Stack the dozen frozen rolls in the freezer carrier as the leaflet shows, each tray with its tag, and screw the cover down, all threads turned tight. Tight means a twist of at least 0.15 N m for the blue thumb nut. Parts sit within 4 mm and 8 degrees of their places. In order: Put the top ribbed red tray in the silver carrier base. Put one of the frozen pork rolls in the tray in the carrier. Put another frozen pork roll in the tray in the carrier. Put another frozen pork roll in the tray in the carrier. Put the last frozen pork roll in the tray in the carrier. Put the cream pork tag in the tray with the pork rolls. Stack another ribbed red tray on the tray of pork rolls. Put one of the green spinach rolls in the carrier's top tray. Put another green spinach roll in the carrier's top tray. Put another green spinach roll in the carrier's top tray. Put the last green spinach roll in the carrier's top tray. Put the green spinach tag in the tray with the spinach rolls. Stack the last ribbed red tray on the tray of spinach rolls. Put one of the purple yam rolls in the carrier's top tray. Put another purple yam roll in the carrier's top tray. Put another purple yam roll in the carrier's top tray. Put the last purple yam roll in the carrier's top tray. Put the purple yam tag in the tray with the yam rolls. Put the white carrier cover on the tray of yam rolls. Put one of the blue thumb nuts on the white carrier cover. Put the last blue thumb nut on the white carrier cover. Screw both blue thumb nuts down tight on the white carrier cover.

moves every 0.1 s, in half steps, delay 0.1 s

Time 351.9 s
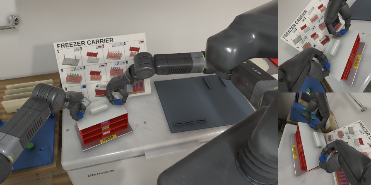C544 R479662407500600500408500539019t515528624i524562625m506562625r490540561l479539555e581614408 L443661389500600499478499402019t515472624i524436625m506439625r490460562l479461556e421610290

R504496499500590500500 L505498497502590499500r500500497l500500498
R504496499500596500500r500501497l500500498 L505498497500596500500
R503498498500602500500e420504477 L504498495500602500500r500499498l500499498
R503496498500604500500l500501498 L504498495499606498500
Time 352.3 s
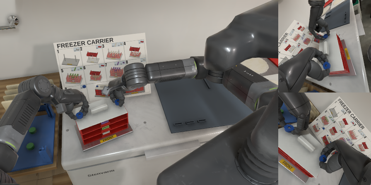C544 R479662407499600500448500585019t515528624i525562625m506561625r490540558l479540553e572616405 L443661390499600500425500433019t515472624i524436625m506439625r490460559l479461553e423613297

R503496498502574499500 L504496495499576498500
R503496498502534499500r500501499 Lr499499499l500499499
hold
hold
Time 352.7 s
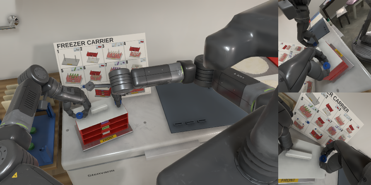C544 R479662408499600500488500599019t514528624i524562625m506561625r490541557l478541551e560617401 L444661390501600501405501470019t515472624i524437625m506439625r490459557l479460552e430613309

Rr499501499 L501496494498500501500r500499499l500499499
hold
hold
L503496498500500500500
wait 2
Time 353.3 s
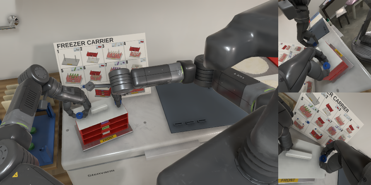C544 R479662407500600500487500599019t514528624i524562625m506561625r490542556l478541551e560617401 L444661390501600500404501471019t514472624i524437625m506439625r490458556l478458551e430613310

hold
L503498498500500500500
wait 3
R503496498500504500500t502512497i498493498m500494498 L502496496499502503500t502489497i499507498m500506498r500499500
R502498499500498500500t501504499i499498499m500498499 L501496497499496503500t501496499i500502499m500502499
R501498497500460500500t500499500i500501500m500501500 L501498497498458501500t500501500i500499500m500499500r500501500
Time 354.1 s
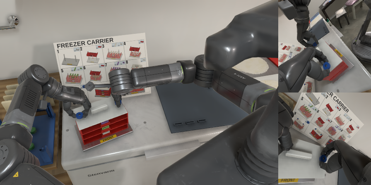C544 R479662407500600500488500599019t514528624i524562625m506562625r490542556l478541551e560617401 L444661390501600500404501472020t515472624i524437625m506439625r490458556l478458551e431613310

R501498497500416500500t500499500m500501500 L499498496498414501500t500501500i500499500m500499500r500501500
R503496498500396500500t500498500i500502500m500502500e585488530 L499498496500392500500t500502500i499498500m500498500e453498409
R503498498500398500500t500498500i500502500m500502500 L501496497503394501500t500503500i500498500m500499500
R501498497498404501500t500497500i500503500m500503500 L500496500502402499500i500498500
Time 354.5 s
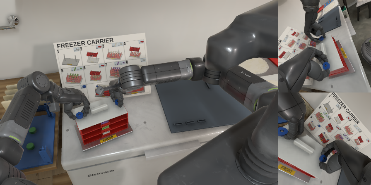C544 R479662407500600500447500585023t515526624i525565626m506563625r490542556l478541551e570616405 L443662389500600499426499433024t514474624i524435626m506436625r490458556l478458551e425614299

R499500498498408501500t500499500m500502500e551490512 L503496501502408499500t500501500i500499500m500500499
R500498500499412503500i500501500e536478510 L503498501502412499500t500498500m500501499e491490479
R503498501499412503500t500501500i500502500m500503500r500500503l500499502 L504496499503412501500
R503496501499414503500m500502500r500499504l501498505 L503498501500412500500i500499500m500498500r500500501l500501501
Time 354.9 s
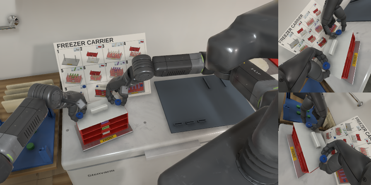C544 R479662407501600500407501536028t514524624i525567626m506566626r490542556l478541551e580613408 L443661389500600499481499402027t514476624i524433626m506435625r490458556l478458551e421611290

R503498501498414501500i499501500r500498507l500499504 L503496501500412500500t501500500m500496500r500502503l500501503
R502498499500412500500 L503496501500412500500
R502500499500410500500r500500504l500500502 L503496501501410502500r500500502l500500503
R502498499500402500500r500500502 L503498501500402500500r500500502
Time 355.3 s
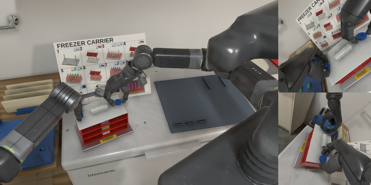C544 R479662407500600500403500477029t515525624i524568626m506568626r490540562l478540555e579614407 L443661389501600500539499408028t515475624i524432626m506432625r490460559l478459553e422611293

R502498499500394500500i500499500m500499500r500500503l501499504 L502498499500392500500t500501501i500501500r500500505l501501504e539510580
R502496496499412503500t500504501i500494500m500495500 L503498498498414501500t500501501i500506500m500504501r500500507l501502505
Rm500495500
R503498498502494499500t500502500i500494500m500495500 L503498498498494501500i500506500m500504500
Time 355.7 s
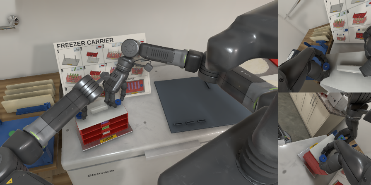C544 R479661407499600499437499423027t515525624i524567626m506567626r490540566l478539559e565615403 L443661390501600501587500451029t515476624i524433626m506432625r490460563l479461557e428614306

R502498496502508499500t500499500i500499500m500494500 L502496496500506500500i500506500m500506500l500500501
R502498499502534499500t501504499i500498499m500499499 L501498497500532500500i500506500m500506500
R503500501500572500500t501512497i499495498m500497498r500500499l500500499e565500522 L502500499500572500500i500501500
R504500502500596500500t502519495i499492498m500495497r500500497l501500497 L504500499500598500500t501494499i499503499m500501499r500500499
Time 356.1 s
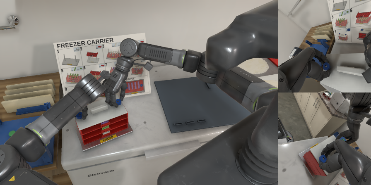C544 R479661407500600500434500425023t514525625i524563626m506562626r490540566l479539560e566615404 L443661390500600500585500448023t515476625i524439626m506438626r490460566l478461559e428614305

R504498499500598500500t502521494i499490497m500492497 L505498497500600500500t500486497i499505498m500502498r500500497l501499498e470488433
R502498499501594502500t503519495r500500497 L506498498500594500500t501481495i498510496m500504497
R502498499499590503500t503518495i498490497m500491496r500500497l501501497e533488507 L504498499500592500500t501482495i498512495m500507496r500500497l501500497e483482461
R502498499499588503500 L504498499502590499500t501482495i497513495m500509496r500500497l500500498
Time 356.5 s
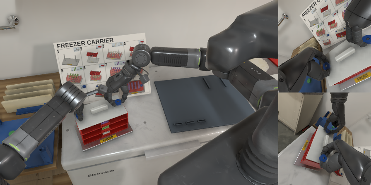C544 R479662407501600500402501480020t514528624i525562625m506563625r490540563l479539557e580613408 L443662389500600499537499407020t515473624i524438626m506438625r490460564l479460558e422611293

R502498499498588501500r500500497 L503496498502588499500i498513496l500500498
R502496499500586500500r500501497l500500498 L503496498502586499500m499508497r500500497l500500498
R502496499500586500500 L503496498501586497500r500500497l501499498
R502498499500588500500t504518495r500501497l500500498 L503496498501588497500
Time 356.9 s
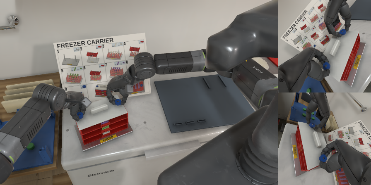C544 R479662407500600500408500539020t514528624i524562626m507563625r490540560l479540554e581612408 L443662390499600500478499402019t515473624i525439626m506439625r490460561l479460556e421610290

R502498499500594500500 L502496496500592500500r500499497l500499498
R502498499500600500500e426506480 L502496496500598500500e528510568
R502496499500606500500m499492497r500501498l500501499 L502498496500606500500
R502496499500592500500t501511498i499495499m499495499r500501499 L501496497502594499500t501491498i498507498m500504498
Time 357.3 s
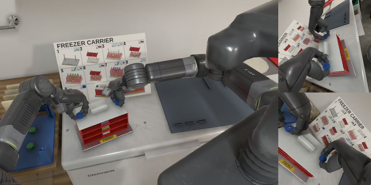C544 R480662407499600500448500585020t515528625i524562626m507563625r490541557l479540552e570614405 L444662389500600500425500433019t514473624i525439626m506439625r491459558l479459553e424613299

R502498499501558497500t500501500i500499500m500499500r500500501l500500501 L501496497502558499500t500499500i500501500m500501500r500500501l500500501
R502498499501504497500t500499500i500501500m501501500r500499501l500499501 L501496497500504500500t500501500i500499500m500499500
R502498499499444498500t501499500i500502500m501502500e542488520 L501498497499444503500t500502500i500499500m500499500e471498450
R501498497500406500500t501499500i500503500m500503500 L499498498499406503500t500502500i500498500m500498500
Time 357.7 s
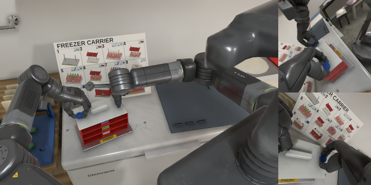C544 R479662407500600500486500599022t514526625i524563626m506563626r490541558l478540552e561615402 L444661389501600500405501468022t514474624i525437627m506437626r491459558l478459553e430613309

R503498498500396500500t501498500i500503500m500503500 L501498497500394500500t500503500i500498500m500498500
R502498499500398500500t500497500i500503500m500503500e574490520 L502498499500396500500i500497499m500497499
R502498499498406501500t500499500 L503498501502404499500t500501500i500497499
R500498500499410503500i500502500r500500501l501500501e547480512 L503498501503410501500t500499500
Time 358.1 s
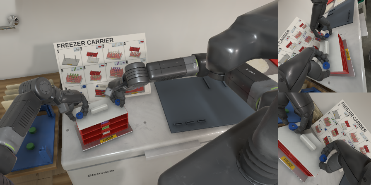C544 R479662407501600500429500570028t515524625i524566626m507567625r490541558l478540552e575613407 L443662389500600499444499417028t514477624i525434626m506434626r491459559l478459554e422612294

R502498499499414503500i500502500r500499503l501499504 L503498501502416499500i499498500m500499500r500501501l501500501
R503496501499416503500m500501500r500498503 L503496501502418499500t501499500i499498500r500500503l500500502
R503498501498414501500t500501500r500500502 L503496501500416500500t501499500r500500504l500500503
R502498499498414501500r500500502l500500502 L504498499500414500500i499500500r499500504
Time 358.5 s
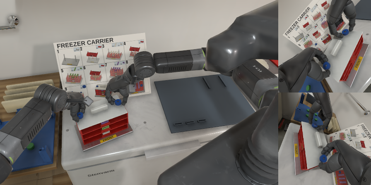C544 R479662407501600501402500518029t515524625i524569626m507568626r490540560l479539555e582610408 L443662389500600500500500400029t514476624i525432626m506432625r491460560l479459554e420609290

R501498497498414501500r500500502l500500502 L503498501500412500500r499500503
R502496499500410500500 L502498499500408500500m501499500l500500502
R502498499501400502500r500500502l500500502 L502498499498400501500r500500502
R502498499501392502500t500504500i500497500m499498500r500501503l500500502 L502498499498394501500i500503500m500501500r500500502l501502503e540508582
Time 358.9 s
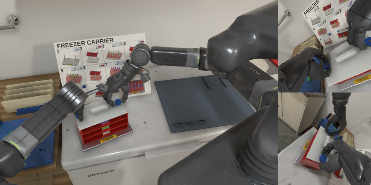C544 R479662407501600500408501460029t515525625i524569626m507569626r490540563l479539558e576614407 L443662389501600500556500417029t515476624i524431626m506432625r490459564l478459557e423610296

R501498497498422501500t500507500i500493500m499494500 L502498499498422501500i500506500m500504500
R501496497500466500500 Li500506500
R503498498502498499500t500502500i500493500m500494500 L502498496498496501500i500507499m500504500
R502498496502510499500t500506498i499497499m500499499 L503496498500510500500i500507500m500505500
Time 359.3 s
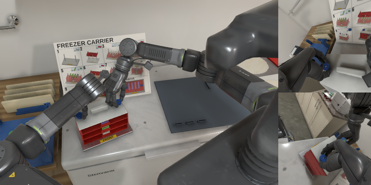C544 R479662407500600499440499420022t515528625i524564626m506565626r490540565l478539560e564614403 L443662390500600500589500455026t515476624i524436626m506435625r490459566l479461560e428611307

R502498499500540500500t501513496i499495498m500496498r500500499l500500499 L503498498500542500500i500501500
R501498502500578500500t502520494i498493497m500494497r500500497l501500497 L503498498500580500500m500505500
R503498501501598502500t502522494m500492497 L505498497500598500500t500497500i499505499m500501500e467488433
R502496499501598502500t501520494i498491497r500500497l501501497 L506498498500598500500t500490498i499509498m500503498r500500499l500500498
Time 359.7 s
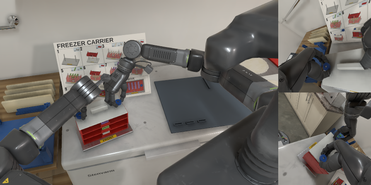C544 R479662407501600500421500439020t515529625i524563626m506564625r490540564l479539559e571615405 L443662390500600500574500433023t515476624i524437626m506439625r490459566l479461560e425611302

R500496500498592501500t501519494r500500497l501501497 L504498499502594499500t501484496i498513496m500506497r500500497
R500496500498590501500 L503500498502590499500t502483495i498514495m500508496l501500497e486482464
R500496500500590500500r499500497l500500498e511492502 L503498498502590499500r500500497
R500496500500588500500r499500497l500500498 L503498498500588500500r500500497l501499497
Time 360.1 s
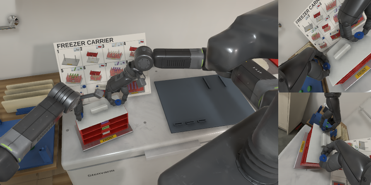C544 R480662407500600500400500498019t515529625i524563625m506564625r491540561l479540555e582612408 L443662390500600500519500402019t514473624i525439626m506439625r490460564l479461558e421608291

R501496502500586500500 L503498498501586497500i497512496
R501496502501586502500t502519494r500501498l500501498 L503498498501586497500r500500497l500500498
R503496501500590500500e453504491 L502498496502588499500r500500497l500500498
R503496501500594500500 L502498496500594500500e523532549
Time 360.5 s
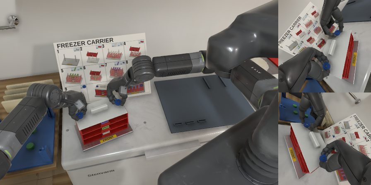C544 R479662407500600500416500554019t515529625i524563625m506564625r490540558l479540553e579613407 L443662390500600500462500408019t515472624i525439626m507439625r490460561l479460555e421608292

R503496501502600499500r500501499l500501499 L502498496500600500500i497513496r500499497l500499498
R503496501502608499500 L502498496499608498500
R503496501501586497500e423506472 L502496496499586498500
R503496501501546497500m499491496r500501499 L502496496500546500500r500499499l500499499
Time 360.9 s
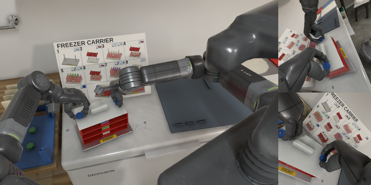C544 R479662407499600500467500595019t515529625i524563625m506564626r490542557l478541551e565615404 L444662390500600500413500451019t515472624i525438627m507439625r490459558l479460553e427613304

R504496499502514499500
hold
Lr499499499l500499499
R504496502499500498500t504519494 L503498498500500500500
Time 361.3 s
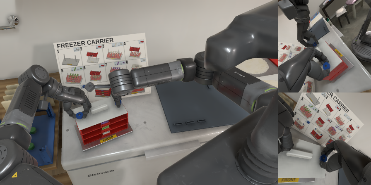C544 R479662407499600501487499599019t514529625i524562625m506564625r490542556l478542551e560615402 L444662389500600501404500470019t515472624i525438627m507439625r490458557l478459552e430613310

hold
hold
R504496499
L503498498500500500500
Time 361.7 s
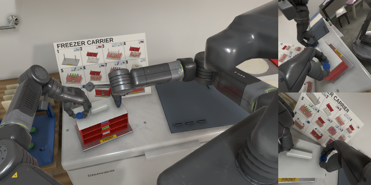C544 R479662407500600500487500599019t515529625i524562625m506564625r490542556l478542551e560615402 L444662389500600501404501471019t515472624i525438626m506439625r489458556l478458551e430613310

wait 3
Rt503517495i499493498m500493497 Lt503486497i498512496m499506498r500499500
Rt501508498i500497499m500497499 Lt501494499i499505499m500503499
Rt500499500i500501500m500501500 Lt500501500i500499500m500499500r500501500
R503496501 L502498499r500501500
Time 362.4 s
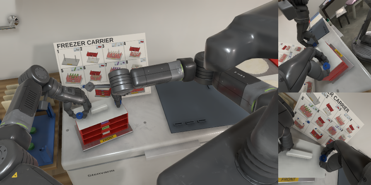C544 R479662407500600500487500599020t515529625i524563625m506564625r490542556l478542551e560615402 L444662389501600501404501471019t515473624i525439626m506439625r490457556l478458551e430613310

Rt500498500i499502500m500502500 Lt500501500i500498500m500498500
Rt500499500i500502500m500502500 Lt500502500i500498500m500498500
Rt500497500i500504500m500504500 Lt500504500i499497500m500496500
Rm500502500 Li499497500m500496500
